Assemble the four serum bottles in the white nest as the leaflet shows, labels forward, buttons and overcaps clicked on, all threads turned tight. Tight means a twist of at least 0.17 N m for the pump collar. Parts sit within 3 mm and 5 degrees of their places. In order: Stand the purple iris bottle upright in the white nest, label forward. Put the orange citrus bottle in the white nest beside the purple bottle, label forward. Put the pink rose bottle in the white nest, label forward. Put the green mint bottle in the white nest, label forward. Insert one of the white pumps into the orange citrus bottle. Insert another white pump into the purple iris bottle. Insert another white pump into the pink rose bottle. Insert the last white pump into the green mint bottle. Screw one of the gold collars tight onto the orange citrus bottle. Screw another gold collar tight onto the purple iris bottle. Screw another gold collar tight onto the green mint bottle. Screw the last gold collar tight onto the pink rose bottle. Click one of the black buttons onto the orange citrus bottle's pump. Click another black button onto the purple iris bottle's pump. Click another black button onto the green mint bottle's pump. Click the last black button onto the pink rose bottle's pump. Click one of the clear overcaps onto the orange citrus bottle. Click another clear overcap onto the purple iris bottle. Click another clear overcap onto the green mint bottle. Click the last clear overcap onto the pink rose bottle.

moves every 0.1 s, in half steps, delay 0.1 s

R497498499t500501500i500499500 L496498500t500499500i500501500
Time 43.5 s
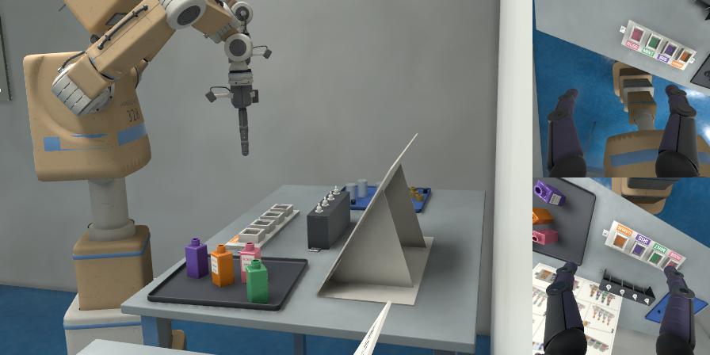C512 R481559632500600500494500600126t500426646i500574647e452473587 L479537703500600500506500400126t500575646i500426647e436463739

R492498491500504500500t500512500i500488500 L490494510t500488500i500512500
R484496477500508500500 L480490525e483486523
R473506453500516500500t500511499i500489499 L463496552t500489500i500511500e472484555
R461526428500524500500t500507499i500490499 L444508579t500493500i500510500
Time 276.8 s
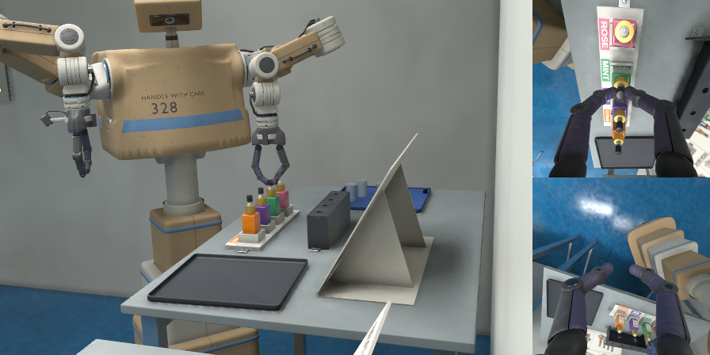C512 R384567625500600500496500600023t500480646i500520646e332484632 L496589669500600500597500475007t500512645i500488645e538495693

hold
hold
hold
L501506502t500474485i500538475
L501514502t500491496i500515494
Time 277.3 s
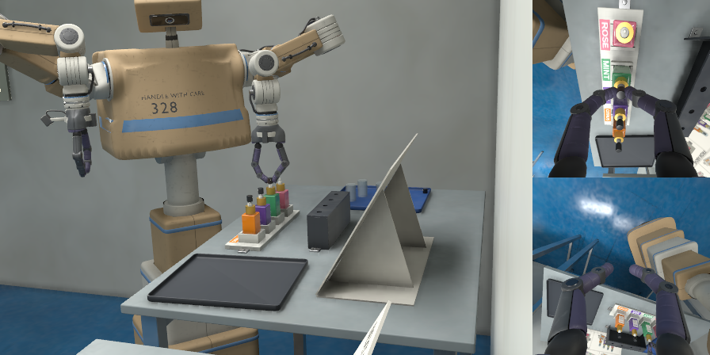C512 R384567625500600500496500600023t500480646i500520646e332484632 L496588670500600500597500475007t500512645i500488645e538496693

L502512503t500501500i500499500
Lt500503500i500497500
Lt500503500i500496500
L499496503
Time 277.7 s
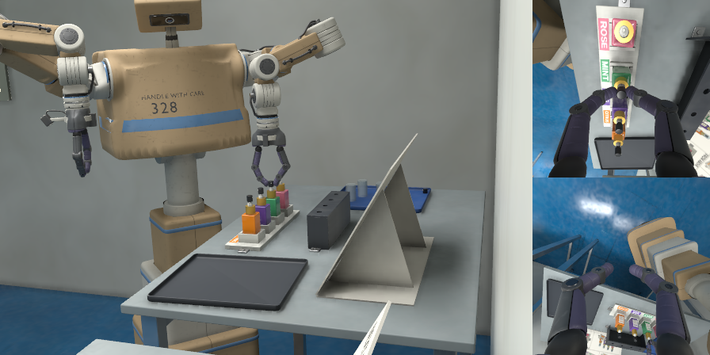C512 R384567625500600500496500600023t500480646i500520646e332484632 L496591670500600500597500475012t500515645i500486646e538497693

L502476503500498500500
L512456509500494500500
L544448528500484500500t500501500i500499500e536464551
L579454544500474500500t500502500i500498500e561470578
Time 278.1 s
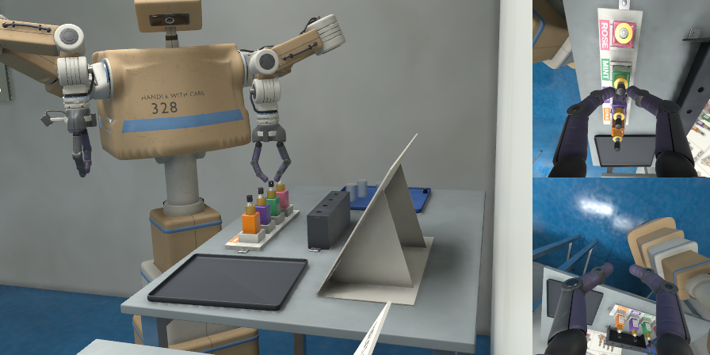C512 R383567625500600500496500600023t500480646i500520646e332484632 L497586670500600500597500477016t500516645i500484646e539494695

L602472557500466500500e572484597
L613488564500464500500t500502501e568490609
L617500566500462500500e562506615
L616506565500462500500e554524614
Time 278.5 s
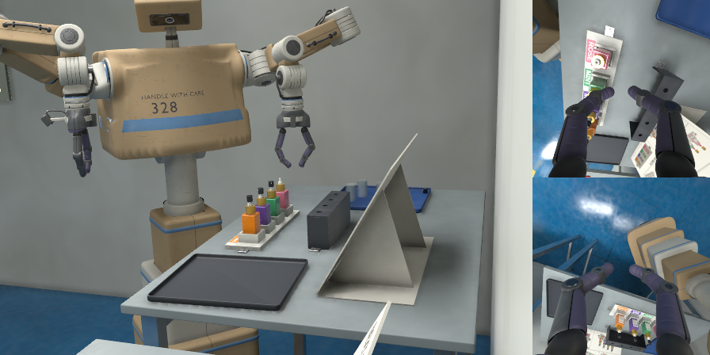C512 R384567626500600500496500600023t500480646i500520646e332484632 L517580681500600500600500499020t500518645i500482646e553489715

L615514563502464499500e546540607
L615518563502464499500e534544603
L616520565501462497500e523546600
L617522566501462497500e514548591
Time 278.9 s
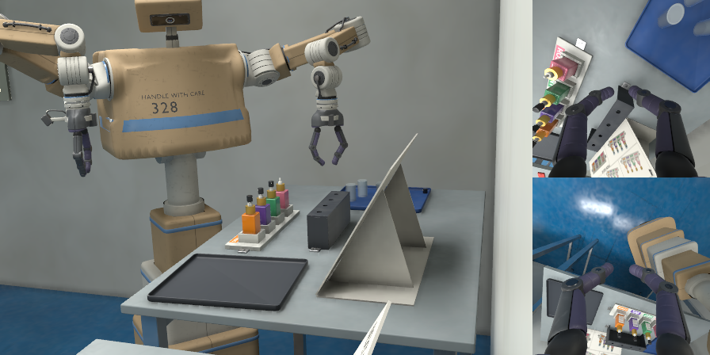C512 R384567625500600500496500600023t500480646i500520646e332484632 L544584695499600500596502529021t500519646i500482646e564499745

L614524566502464496500e506546575
L615524563502464496500e502544563
L615526563501462497500e497534550
L616528565501462497500e497530539
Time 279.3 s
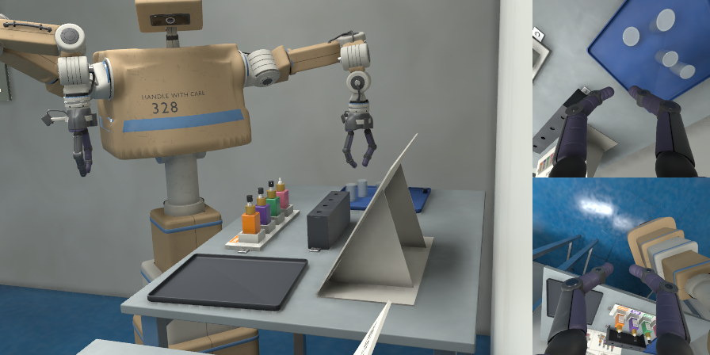C512 R384567626500600500496500600023t500480646i500520646e332484632 L565589707499600500586501551021t500519646i500482646e565507758

L616530565502462496500
L616532565502462496500
L614532561501464495500
L615532563501464495500
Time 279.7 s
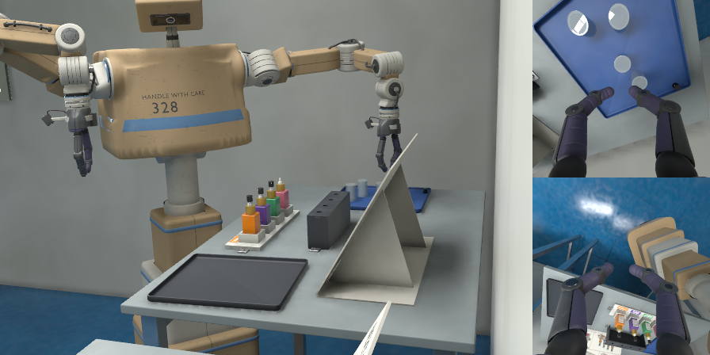C512 R384567626500600500496500600023t500480646i500520646e332484632 L589596720498600499569502572021t500519646i500482646e564512764

Re503500498 L608534560502464496500e510514446
L600534553502466496500
L576532539502474496500
L551522524500484496500
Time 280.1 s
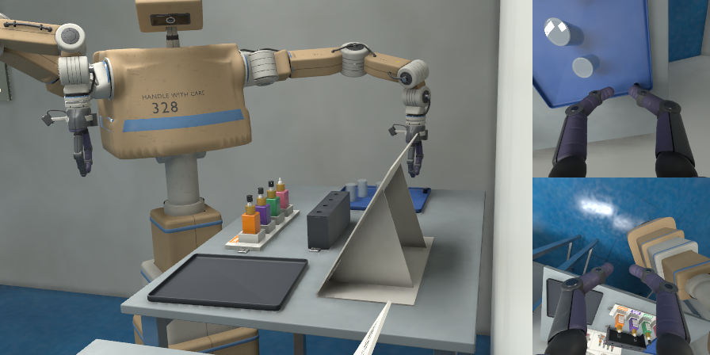C512 R384567626500600500496500600023t500480646i500520646e332484632 L614605734498600500546501589021t500519646i500482646e567517749

L524510509e498530457
hold
L499498498501500497500
hold
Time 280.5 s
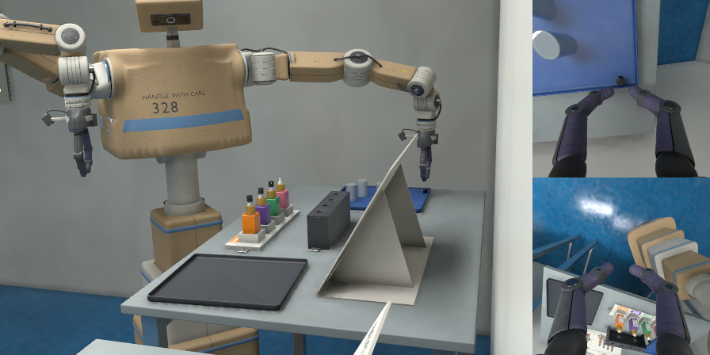C512 R384567626500600500496500600023t500480646i500520646e332484632 L618607736499600500542501591021t500519646i500482646e566521744

hold
hold
hold
L494494501
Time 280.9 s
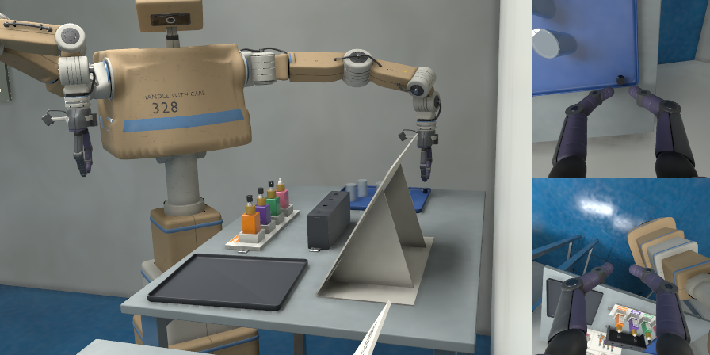C512 R384567626500600500496500600023t500480646i500520646e332484632 L619607736500600500542500591021t500519646i500482646e566521744

L493494500
L493494500
hold
L496496500
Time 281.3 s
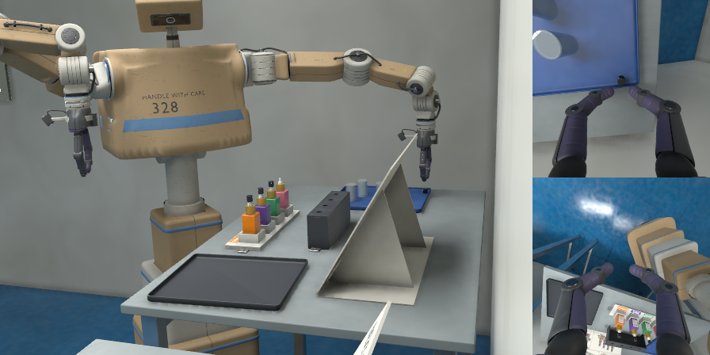C512 R384567626500600500496500600023t500480646i500520646e332484632 L618607736500600500542500591021t500519646i500482646e567520745

hold
L496502500
L495518503
L495534503
L495542503
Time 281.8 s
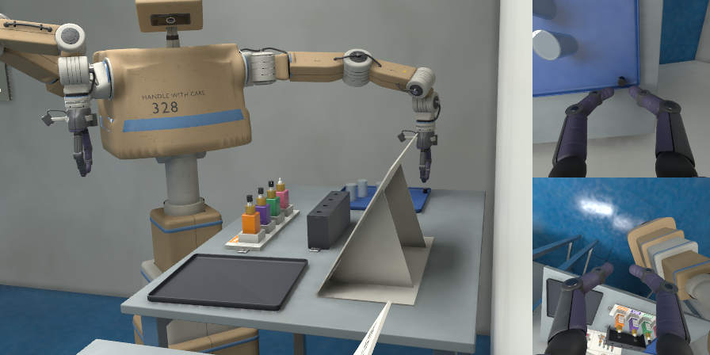C512 R384567626500600500496500600023t500480646i500520646e332484632 L618609735500600500542500591021t500519646i500482646e566521745

L496536500
L496520500
L497504502
hold
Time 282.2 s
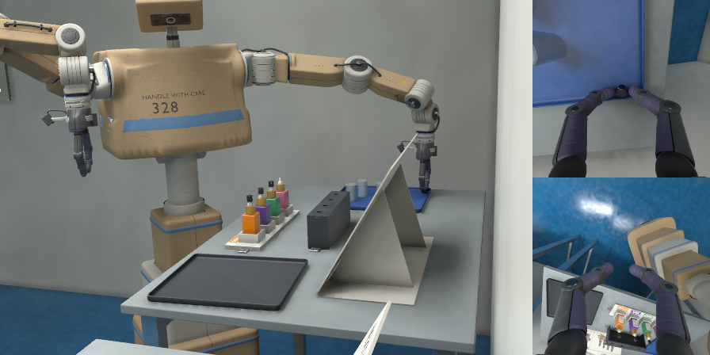C512 R384567626500600500496500600023t500480646i500520646e332484632 L618617736500600500542500591021t500519646i500482646e566526743

hold
L498496501t500494500i500504501
hold
L497496499t500494500i500504500
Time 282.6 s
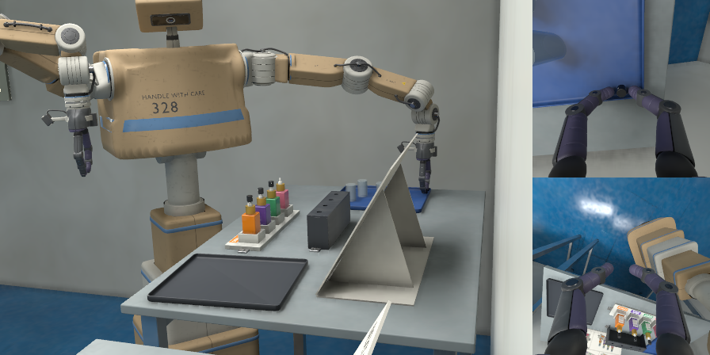C512 R384567626500600500496500600023t500480646i500520646e332484632 L618617736500600500542500591017t500517646i500483647e566526743

Lt500494500i500506500
Lt500497499i500505498
Lt500492496i500514494
Lt500486493i500522489
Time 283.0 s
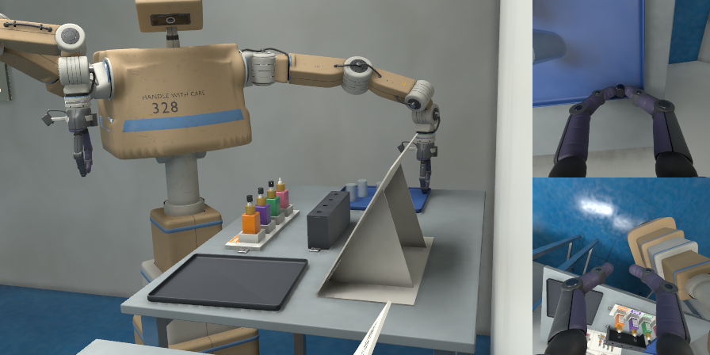C512 R384567626500600500496500600023t500480646i500520646e332484632 L618617736500600500542500591011t500513647i500485648e566526743

Lt500484492i500524488
Lt500484492
hold
L496492500
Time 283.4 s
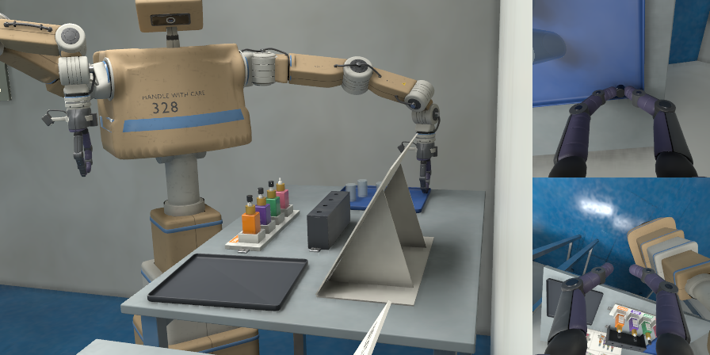C512 R384567626500600500496500600023t500480646i500520646e332484632 L618617736500600500542500591009t500512646i500487646e566526743

L490474499500502500500
L478454494500504500500
L447436480500506500500
L419426464500510500500
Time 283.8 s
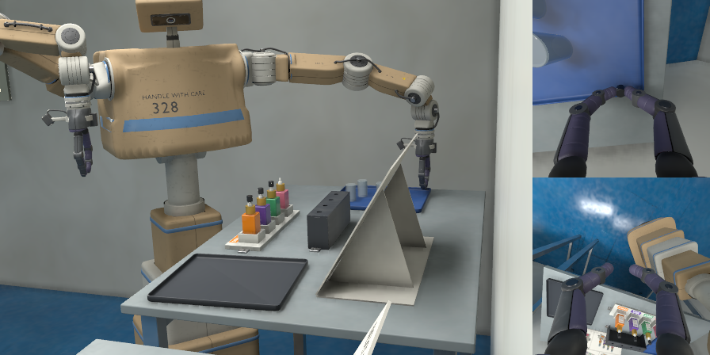C512 R384567626500600500496500600023t500480646i500520646e332484632 L617613735500600500543500590008t500512645i500487646e566522747

L404428449500514500500
L397438442501516502500
L394448437501516502500
L394458437499514503500
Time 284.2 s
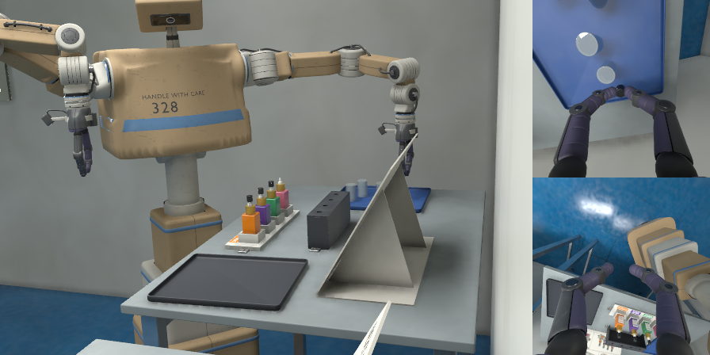C512 R384567626500600500497500600023t500480646i500520646e332484631 L596597723501600500552499585008t500512645i500487646e565515764

L388462433499514503500
L382464436500514504500
L381468442500514504500e504460459
L377472447500516504500e502458448
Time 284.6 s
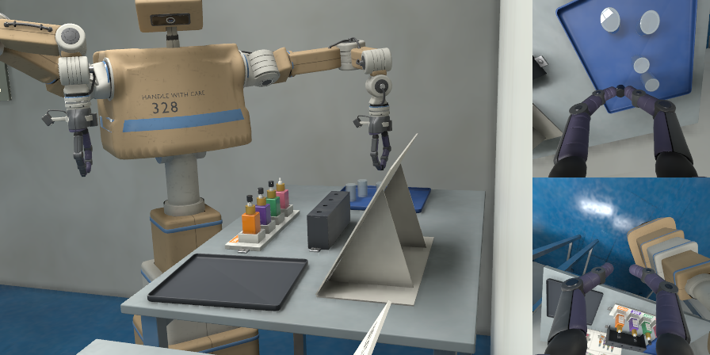C512 R384567626500600500496500600023t500480646i500520646e332484631 L573590709501600500561499579008t500512645i500487646e565508759

L371474452499516503500e499456438
L369478460500514504500e496460429
L364480465500514504500
L365484470502516503500
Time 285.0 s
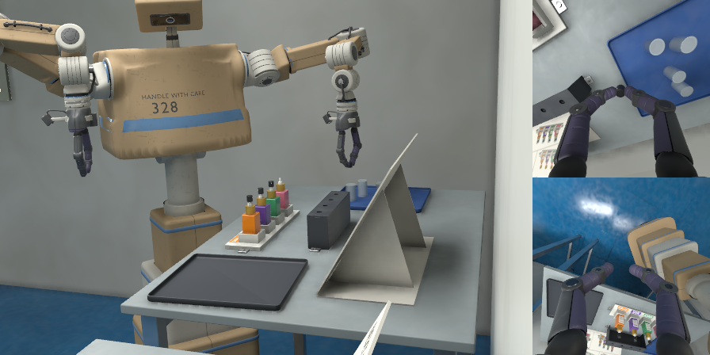C512 R384567626500600500496500600023t500480646i500520646e332484632 L551586700502600499569499573008t500512645i500487646e565502749

L364488472502516503500
L365492474500514504500e458456383
L364498472500514504500
L373504472502514503500
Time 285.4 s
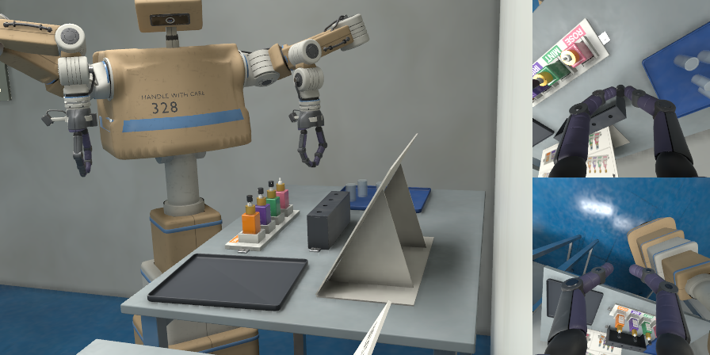C512 R384567625500600500496500600023t500480646i500520646e332484632 L524583694502600499576499565008t500512645i500487646e559492726

L401514476503512505500
L438522485
L469518495500502504500
hold
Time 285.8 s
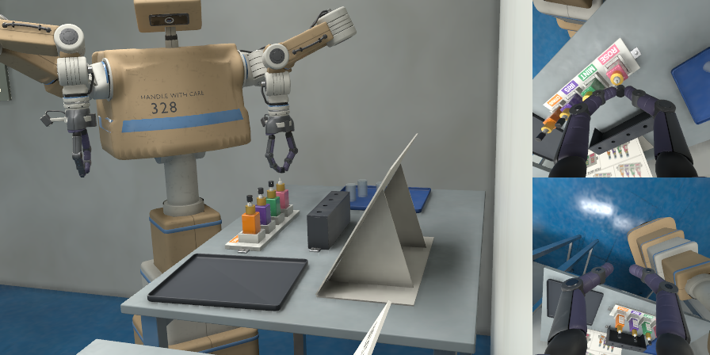C512 R383567625500600500496500600023t500480646i500520646e332484632 L504586688501600500581499558008t500512645i500487646e547490705

hold
hold
hold
hold
